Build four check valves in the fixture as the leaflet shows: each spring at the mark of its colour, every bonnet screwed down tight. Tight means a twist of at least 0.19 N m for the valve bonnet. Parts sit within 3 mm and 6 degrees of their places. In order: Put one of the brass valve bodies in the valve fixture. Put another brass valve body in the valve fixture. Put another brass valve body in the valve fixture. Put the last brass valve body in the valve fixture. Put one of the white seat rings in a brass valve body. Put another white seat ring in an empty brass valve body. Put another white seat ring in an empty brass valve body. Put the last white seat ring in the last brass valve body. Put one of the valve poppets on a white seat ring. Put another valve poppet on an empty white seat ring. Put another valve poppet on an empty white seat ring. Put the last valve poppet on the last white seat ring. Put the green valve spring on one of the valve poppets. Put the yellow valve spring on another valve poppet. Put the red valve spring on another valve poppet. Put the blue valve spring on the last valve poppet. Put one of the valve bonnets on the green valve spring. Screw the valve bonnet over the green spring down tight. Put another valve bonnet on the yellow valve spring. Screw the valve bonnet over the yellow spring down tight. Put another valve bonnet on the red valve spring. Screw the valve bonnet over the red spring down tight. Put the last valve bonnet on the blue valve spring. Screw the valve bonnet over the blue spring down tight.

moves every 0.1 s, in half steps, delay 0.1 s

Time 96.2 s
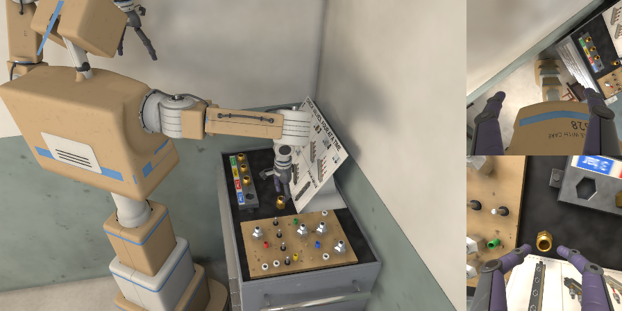C538 R531717461500600500471500596042t500470646i500529646e528612419 L407599526500600500591500458126t500575646i500426647e347536501

R497522500
R496512498
hold
hold
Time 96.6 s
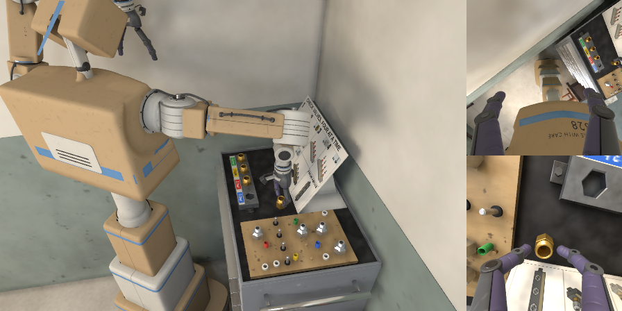C538 R531722462500600500470500596042t500470646i500529646e528615422 L407599527500600500591500458126t500575646i500426647e347536501

Rt500505500i500495500
Rt500511500i500489500
Rt500511500i500489500
Rt500501500i500498500
Rt500504498i500492497
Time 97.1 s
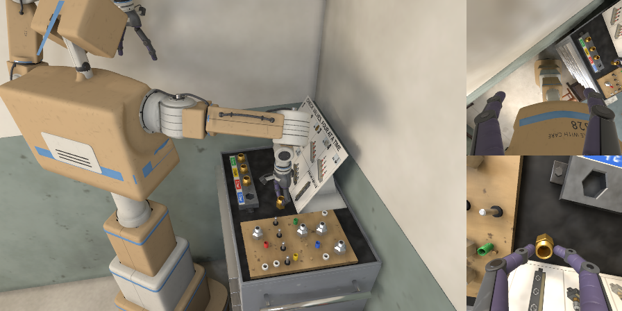C538 R531722462500600500470500596026t500479646i500521646e528615422 L407599526500600500591500458126t500575646i500426647e347536501

Rt500510496i500484494
Rt500515495i500479492
R497494500
R497490500t500514495i500480492
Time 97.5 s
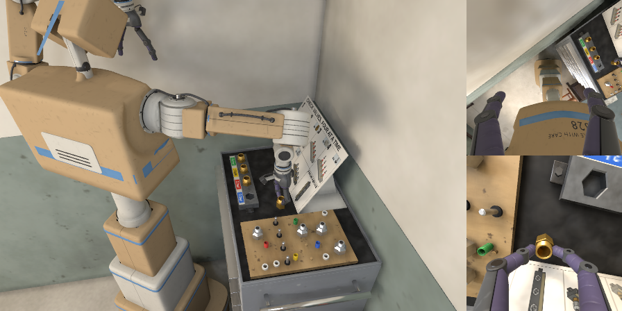C538 R531722462500600500470500596023t500479645i500519646e528615422 L407599526500600500591500458126t500575646i500426647e347536501

R497482500t500514495
R496474498
R496464498
R496458498
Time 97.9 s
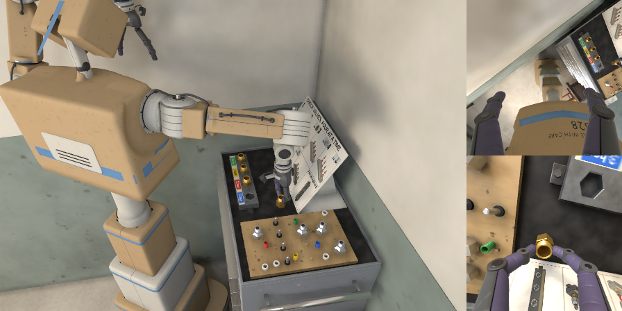C538 R531720462500600500471500596023t500480645i500519646e528614421 L407599526500600500591500458126t500575646i500426647e347536501

R497468500
hold
hold
hold
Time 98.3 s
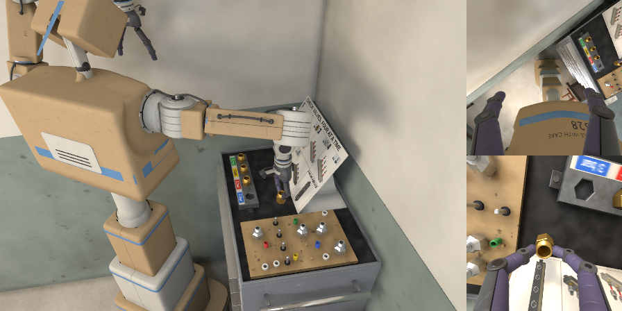C538 R531714461500600500470500596022t500480645i500519646e528612418 L407599526500600500591500458126t500575646i500426647e347536501

hold
R485484504500488500500
R470474507500478500500
R446472515500466500500e504490515
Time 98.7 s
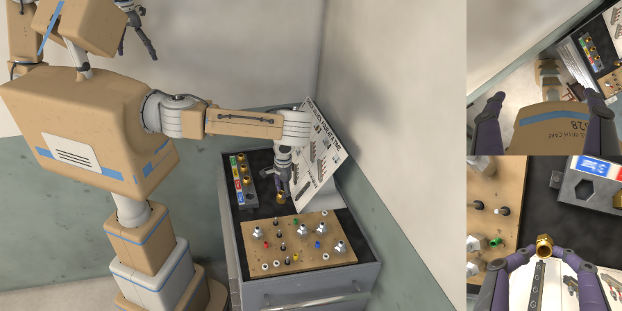C538 R530714462500600500468500595023t500480645i500519646e528612418 L407599526500600500591500458126t500575646i500426647e347536501

R428480521500458500500
R417488526500452500500
R415494526500450500500
R418500524498454501500
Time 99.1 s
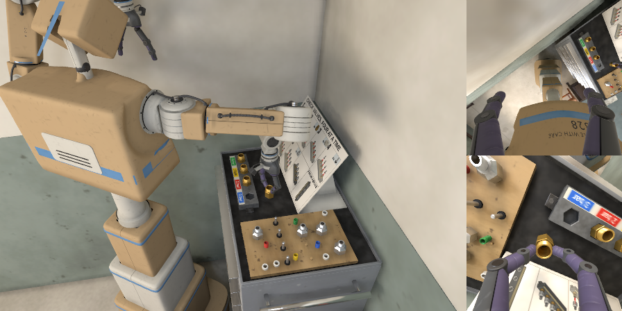C538 R517710466501600500443500582022t500480645i500519646e528611423 L407599526500600500591500458126t500575646i500426647e347537501

R428504521498464501500
R445508516501478502500
R462512509
R481510502
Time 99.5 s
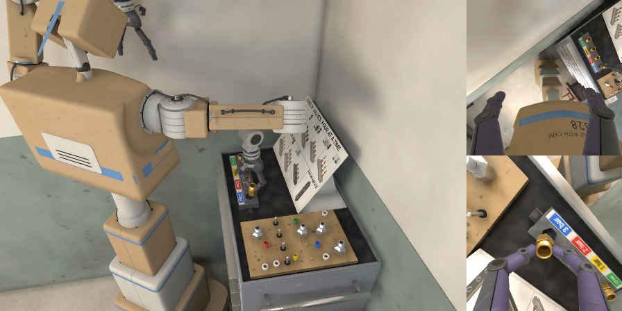C538 R503712470500600500423500564022t500480645i500519646e528613433 L407599527500600500591500458126t500575646i500426647e347537501

R492508499
R497504500
hold
R497496500
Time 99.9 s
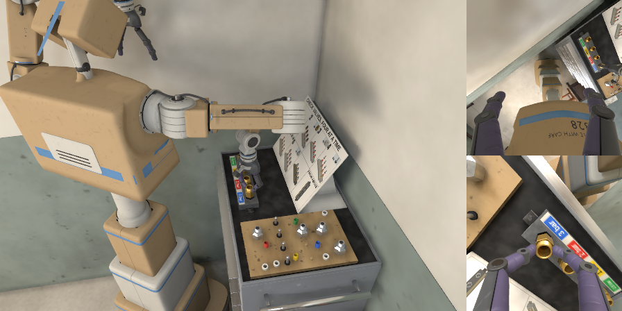C538 R501714471500600500423500564022t500480645i500519646e528615435 L407599526500600500591500458126t500575646i500426647e347537500

hold
hold
R496500498
R498504497
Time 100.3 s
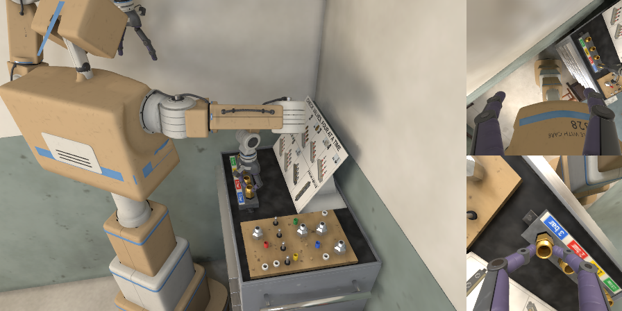C538 R501714471500600500423500564022t500480645i500519646e528615435 L407599527500600500591500458126t500575646i500426647e347537501

R498506497
R497506500
R496510501
R497512500
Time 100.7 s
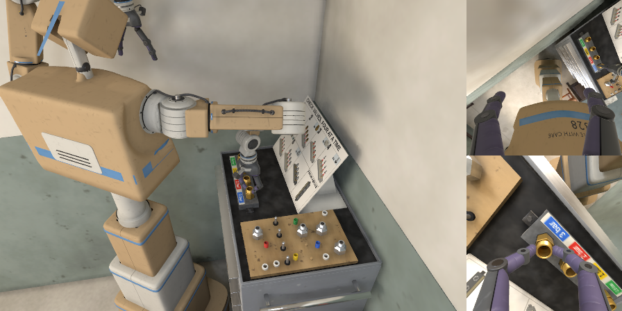C538 R501716471500600500423500564022t500480645i500519646e527616435 L407599526500600500591500458126t500575646i500426647e347537501

R498510497
R497504500t500511497i500485495
Rt500504499i500495499
Rt500499500i500501500
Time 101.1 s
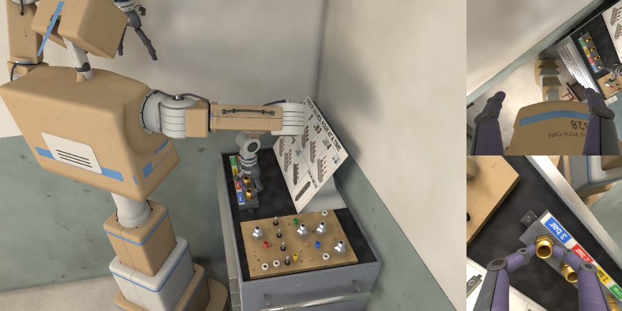C538 R501719471500600500423500564023t500480645i500519646e527617436 L407599526500600500591500458126t500575646i500426647e347537501

R496494498t500497500i500503500
Rt500495500i500505500
Rt500492500i500508500
Rt500494500
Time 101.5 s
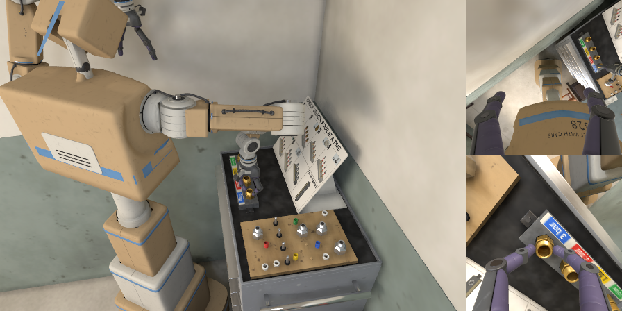C538 R501719471500600500423500564029t500477646i500522646e527617436 L407599526500600500591500458126t500575646i500426647e347537501

hold
Rt500499500
Rt500493502i500507502
Rt500478504i500521504
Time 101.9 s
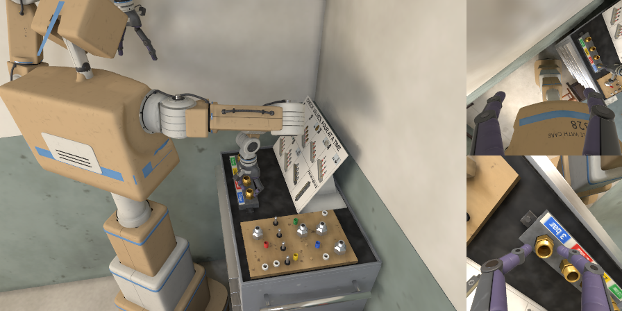C538 R501719471500600500423500564042t500471646i500529646e527617436 L407599526500600500591500458126t500575646i500426647e347537501

Rt500465503i500533503
Rt500463498i500536499
Ri500528496
Rt500487496
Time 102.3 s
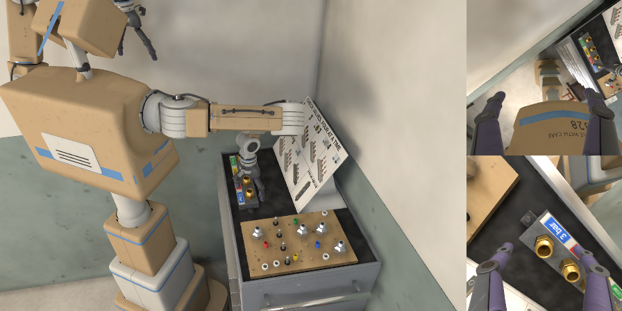C538 R501719471500600500423500564113t500433648i500563649e527617436 L407599526500600500591500458126t500575646i500426647e347537501

Ri500507498
hold
Rt500499500
R497494500t500506501i500494500
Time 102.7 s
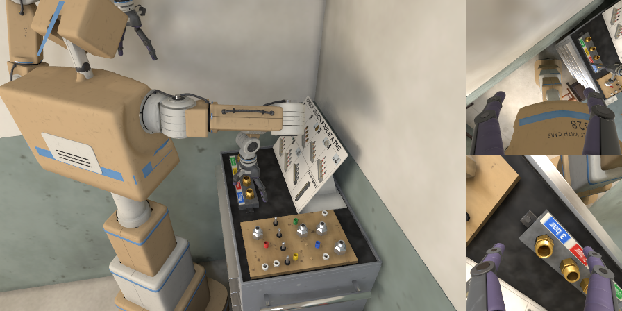C538 R501719471500600500423500564126t500425646i500574647e527617436 L407599526500600500591500458126t500575646i500426647e347537501

R499478498500498500500t500514500i500488500
R507462492502494499500i500488500e504474485
R534462475502486496500t500510499i500489499
R562476456504476495500t500506500i500489500
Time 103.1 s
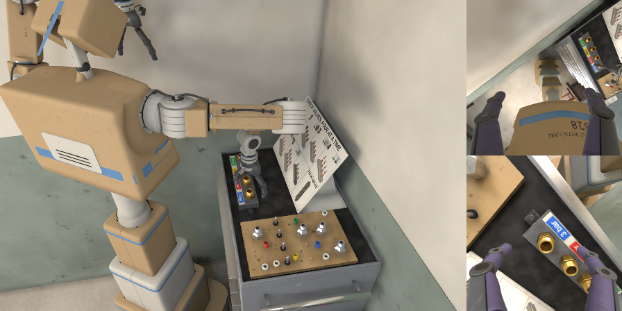C538 R502714470500600501421499562107t500438646i500562647e528615434 L407599527500600500591500458126t500575646i500426647e347537501

R581486445505470496500t500505500i500489500
R588490444506468498500t500505500i500488500
R592492446506468495500t500505500i500488498
R591494452506468495500t500507500i500488493
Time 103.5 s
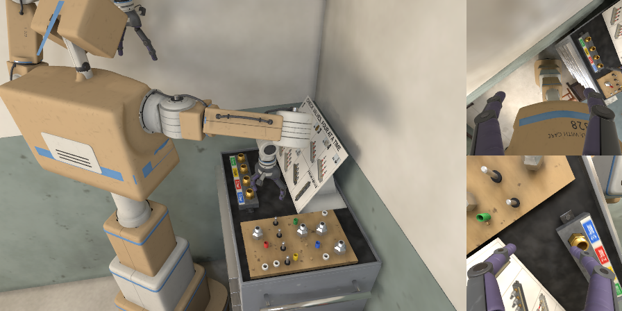C538 R520712459501600505410499544087t500445646i500549647e527611415 L407599526500600500591500458126t500575646i500426647e347536501

R589496456506468495500t500508500i500487488
R595498457506468495500t500509499i500488486
R595500460508468497500t500508496i500489490
R597502463508468497500t500508493i500490495
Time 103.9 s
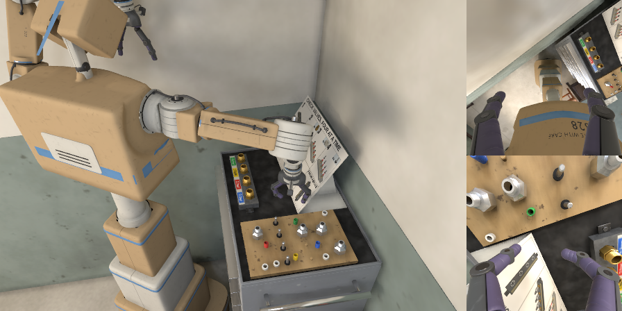C538 R540712451502599510403499523061t500455645i500532634e524609403 L407599527500600500591500458126t500575646i500426647e347537501

R597508470508468497500t500508490i500491499
R596514478506468498500t500512488i500494500
R586526491506470498500t500510491i500496500
R571534502505476496500t500508494
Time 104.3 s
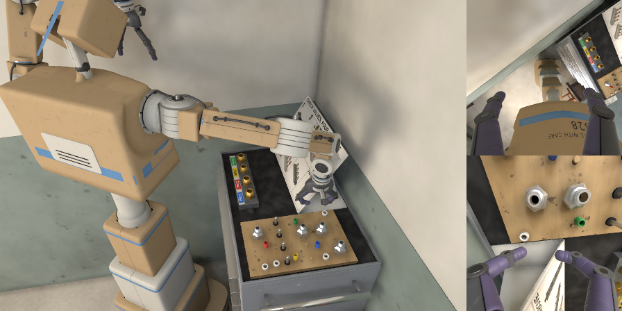C538 R561715446498599516400498500039t500467634i500523631e525611407 L407599526500600500591500458126t500575646i500426647e347537501

R544538505502486496500t500506498
R518536504t500505500
R503522500t500505500
hold
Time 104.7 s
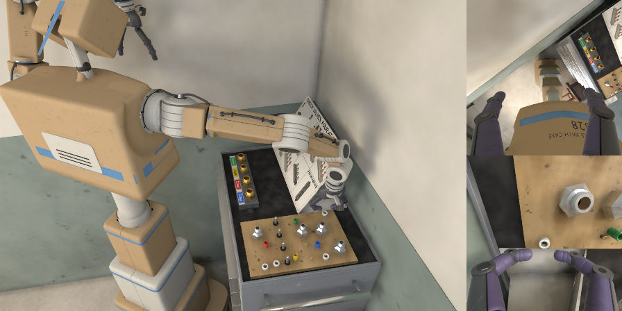C538 R569723447498599517400499491031t500475630i500522631e527617419 L407599527500600500591500458126t500575646i500426647e347536501

hold
Rt500501500
hold
hold
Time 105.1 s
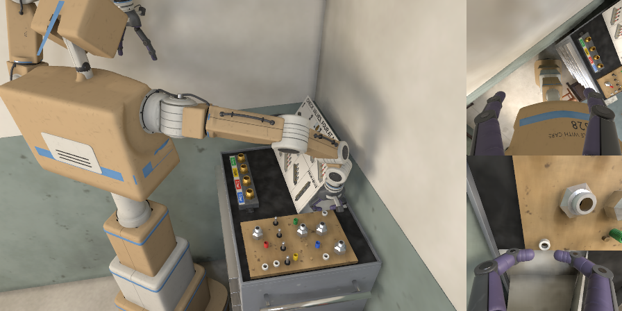C538 R569724446499599517400500491028t500477630i500522631e527618420 L407599526500600500591500458126t500575646i500426647e347536501

R496496501
R496496501
hold
hold
R494512499
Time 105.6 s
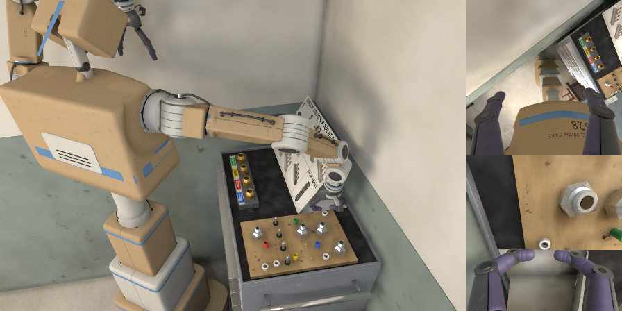C538 R569724447499599517400500491028t500478630i500522631e527618420 L407599526500600500591500458126t500575646i500426647e347536501

R494526499
R494528499
R496520498
R496510498
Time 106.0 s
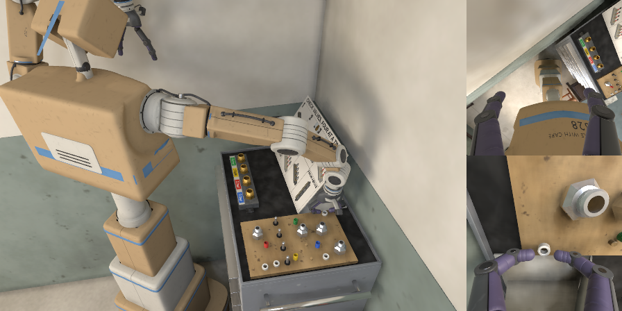C538 R569728447498599517400500491028t500478630i500522631e527622422 L407599526500600500591500458126t500575646i500426647e347536501

R496502498
hold
hold
hold
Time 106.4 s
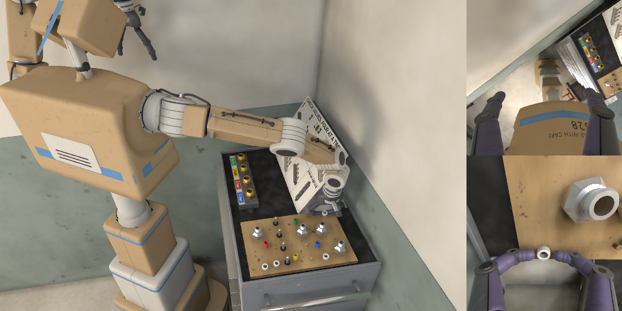C538 R569730447499598517400500491027t500478630i500521630e526623423 L407599526500600500591500458126t500575646i500426647e347536501

Rt500505500i500494500
Rt500501500i500499500
Rt500502499i500496499
Rt500502499i500496498
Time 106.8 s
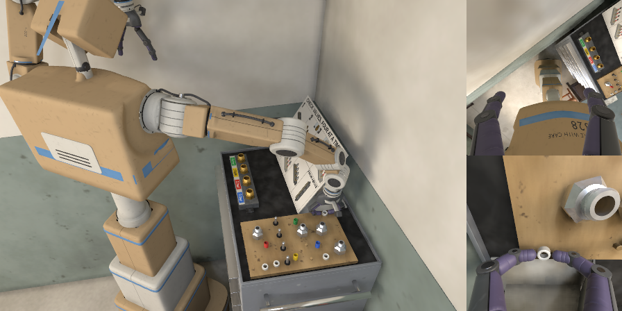C538 R569730447499599517400500491022t500481630i500519630e526623423 L407599526500600500591500458126t500575646i500426647e347537501

R496498498
hold
Rt500502500i500497500
R494494499
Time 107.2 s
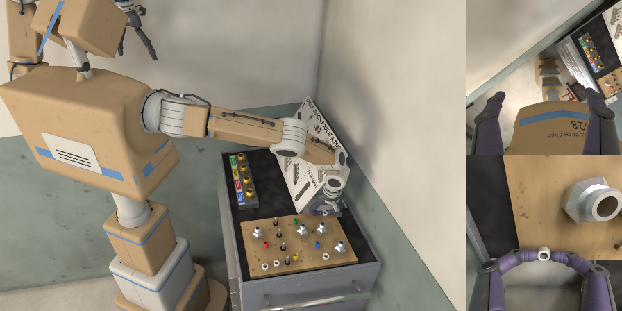C538 R569730447499599517400500491017t500482628i500516628e526623423 L407599526500600500591500458126t500575646i500426647e347536501

R494492499
R496486498t500502500
R497478500
R497468500i500498500
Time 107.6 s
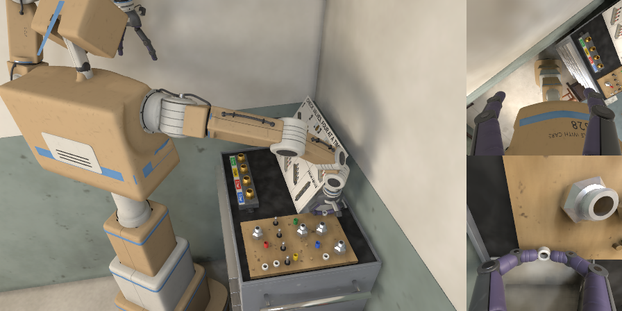C538 R569729447499599517400500491016t500483629i500515629e526622423 L407599526500600500591500458126t500575646i500426647e347536501

R496464498
R496474498
hold
hold
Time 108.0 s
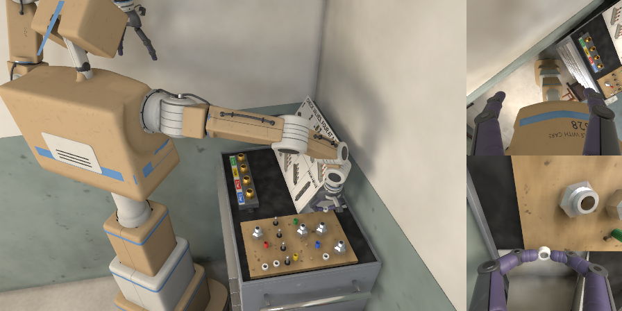C538 R569724447499599517400500491016t500483629i500516630e527618420 L407599526500600500591500458126t500575646i500426647e347536501

hold
R488476497
R472456493
R442444489501500502500
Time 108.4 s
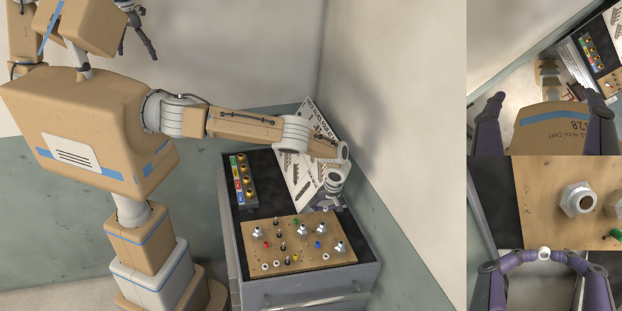C538 R569723447499599517400500491016t500483629i500516630e527617419 L407599527500600500591500458126t500575646i500426647e347536501

R413446490
R395456503t500502500i500496498
R390468520
R391478538i500495498
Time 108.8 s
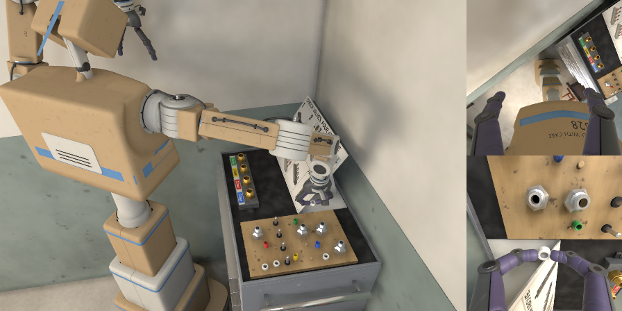C538 R553713445499598517400500491016t500483629i500516630e523609402 L407599526500600500591500458126t500575646i500426647e347536501

R395482553t500503499i500495498
R400488567
R408490574t500504498
R415494580t500503499i500497499
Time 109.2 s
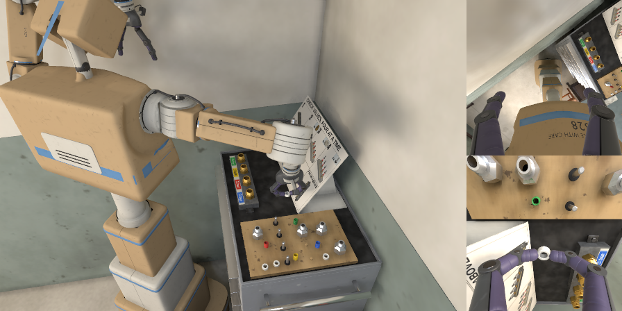C538 R532710456499598517400500491015t500483630i500515630e523609400 L407599527500600500591500458126t500575646i500426647e347537501

R420496590t500502499
R428498594e522514603
R431498599
R440498600
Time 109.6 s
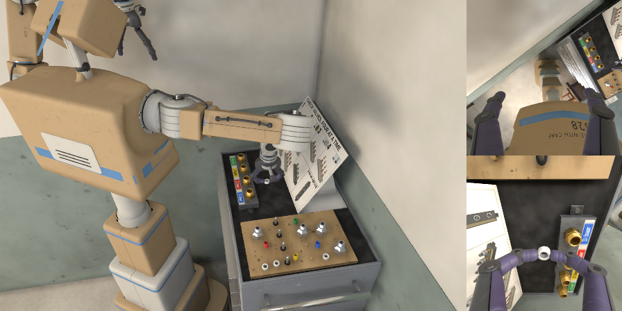C538 R516709474498598517400500491015t500483630i500515630e527612417 L407599526500600500591500458126t500575646i500426647e347537501

R442502606
R449504605
R453504605
R456506605
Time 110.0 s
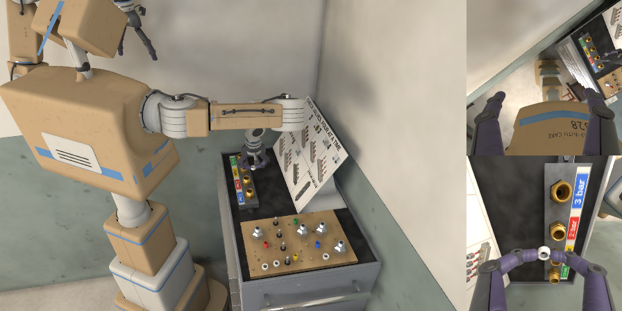C538 R506710493498598517400499491015t500483630i500515630e527615441 L407599527500600500591500458126t500575646i500426647e347537501

R459510605
R464512602e452510600
R473514587
R482516566t500503498i500496498
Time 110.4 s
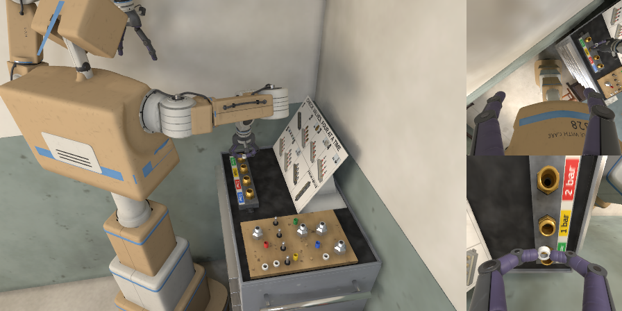C538 R496713517497599517400499491015t500483630i500515630e519618463 L407599527500600500591500458126t500575646i500426647e347536501

R487520542i500495498
R492516519t500504498
R495512504
R499504498t500502499i500496498
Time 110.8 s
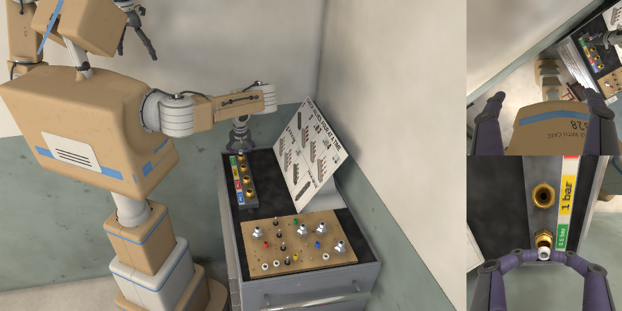C538 R494717527498599517400499491015t500484630i500515630e512621472 L407599527500600500591500458126t500575646i500426647e347536501

Ri500497499
hold
hold
hold
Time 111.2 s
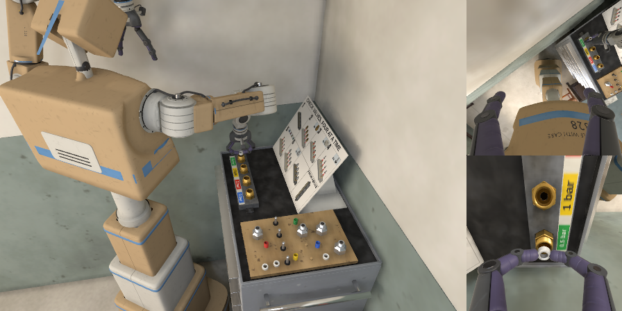C538 R494718527498598517400499491015t500483630i500515630e512621472 L407599526500600500591500458126t500575646i500426647e347536501

hold
R498498497
hold
hold
R496496498
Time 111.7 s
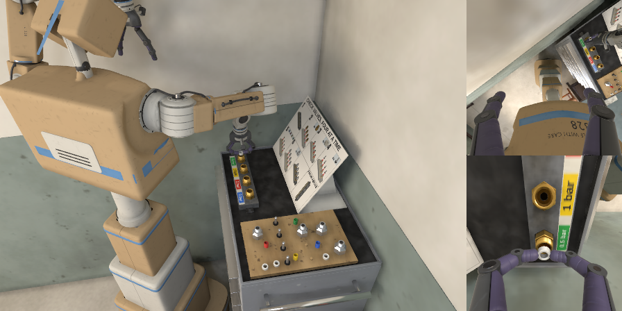C538 R494718527498598517400499491015t500483630i500515630e512621472 L407599526500600500591500458126t500575646i500426647e347536501

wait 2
R498498497
R498502497
R496506498
R496508498
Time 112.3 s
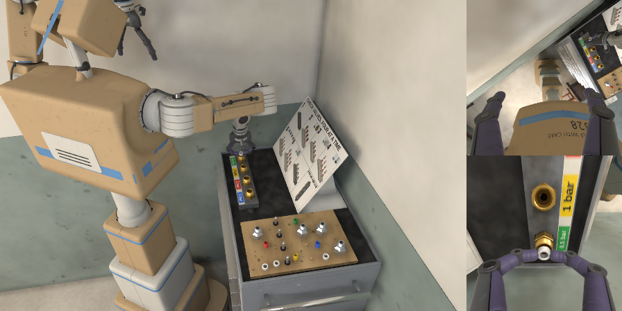C538 R494719527498598518400499491015t500483630i500515630e512621471 L407599526500600500591500458126t500575646i500426647e347536501

R496504498
R496502498t500501500
Ri500499500
Rt500499501i500501501
Rt500497501i500504501
Rt500494501i500506501
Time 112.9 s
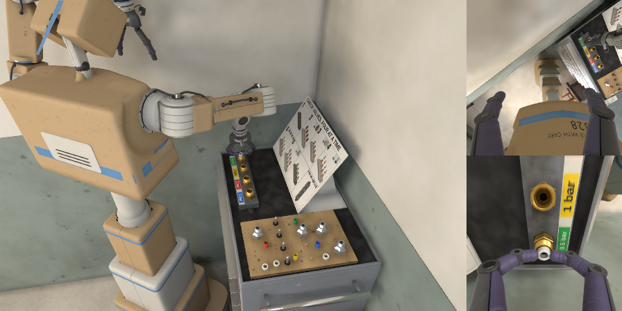C538 R494720527498598518400499491016t500483629i500515630e512622472 L407599526500600500591500458126t500575646i500426647e347536501

hold
Rt500495501
Rt500496502
Rt500496502
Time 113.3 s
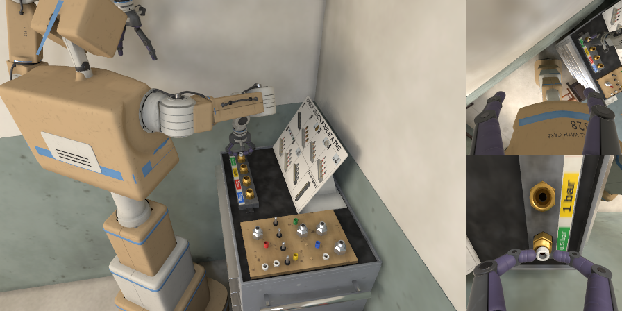C538 R493720527498598517400500491024t500480628i500521631e512622472 L407599527500600500591500458126t500575646i500426647e347536501

hold
Rt500496503
Rt500496503
hold
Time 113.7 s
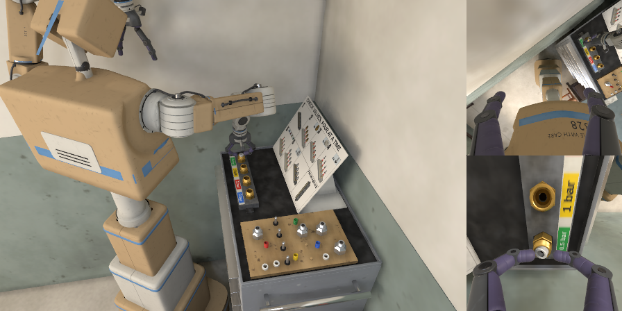C538 R493720527498598518400500491026t500478628i500521631e512622472 L407599526500600500591500458126t500575646i500426647e347536501

hold
hold
R499492498t500497503
R499484498
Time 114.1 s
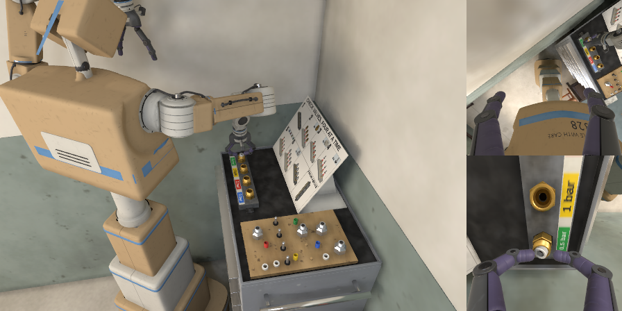C538 R493720527498598518400500491027t500478629i500521631e512622472 L407599526500600500591500458126t500575646i500426647e347536501

R499480498t500499502
R498480497t500502499
R496484498
hold
